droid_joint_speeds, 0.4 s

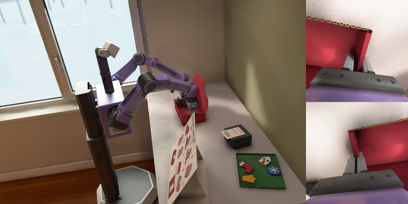R joints 144 9 21 92 -4 -68 49, 537 -167 861, 0 -1 -100, 9 100 -1, 9. L joints 130 2 33 78 -11 -72 52, 561 69 827, 0 1 -100, 9 100 1, 21. Torso joints 594. Base. Camera 72 -1558 1825, 14 86 -49, 96 -23 -13

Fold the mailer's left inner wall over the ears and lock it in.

[0.00, 0.00, 0.00, 0.00, 0.00, 0.00, 0.00, 0.93, 0.01, 0.02, 0.01, 0.00, 0.02, -0.01, -0.02, 1.00, 0.000, 0.000, 0.000, 0.000]
